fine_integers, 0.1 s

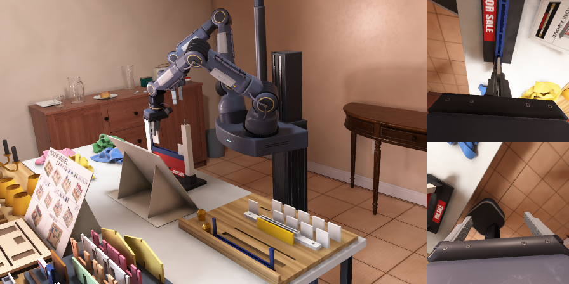R 269 -413 297, 0 0 -100, -52 -85 0, 110. L 467 -143 211, 8 -23 -97, 93 36 0, 5. Base. Camera 865 1778 737, -32 -90 -29, -93 35 -7
26948,-41276,29706,30222,-8568,12,11000,46745,-14256,21087,16663,24162,-2082,473,0,0,0

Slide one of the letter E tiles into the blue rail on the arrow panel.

26939,-41221,29694,30217,-8566,30,11000,46708,-14331,20004,16561,24242,-2068,3,16,7,2
